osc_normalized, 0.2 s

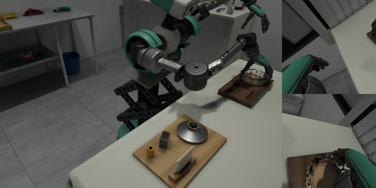R 532 137 946, 0 -1 -100, 80 60 0, 96, tips 14 -17 120, 21 114 119, 4 108 125, -13 109 120, -28 103 103. L 417 416 1099, -1 0 -100, -100 0 1, 96, tips 15 12 123, 21 -106 124, 4 -106 125, -13 -107 122, -28 -104 102. Base. Camera 629 -931 1448, -51 65 -57, 79 62 1

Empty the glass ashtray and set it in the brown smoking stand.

[-0.002, -0.003, -0.031, 0.000, 0.000, 0.000, -1.00, 0.000, 0.000, 0.000, 0.000, 0.000, 0.000, 0.000, 0.000, 0.000, 0.000, 0.000, 0.000, 0.000, 0.000, 0.000, 0.000, 0.000, 0.000, 0.000, 0.000, 0.000, -1.00, 0.000, 0.000, 0.000, 0.000, 0.000, 0.000, 0.000, 0.000, 0.000, 0.000, 0.000, 0.000, 0.000, 0.000, 0.000, 0.000, 0.000, 0.000]
